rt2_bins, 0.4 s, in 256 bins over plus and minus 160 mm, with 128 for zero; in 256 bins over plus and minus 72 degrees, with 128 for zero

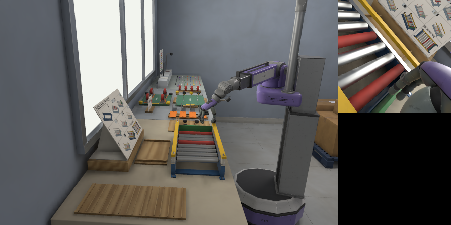R 438 539 127, 0 0 -100, 86 52 -1, 48, tips 25 15 120, 24 78 123, 6 78 123, -9 31 78, -18 33 70. Base. Camera 210 2023 633, 29 -91 -29, -95 -31 1

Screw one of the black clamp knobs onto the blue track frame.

0 115 104 128 128 128 128 132 124 129 128 128 128 128 128 128 128 128 128 128 128 128 128 128 128 128
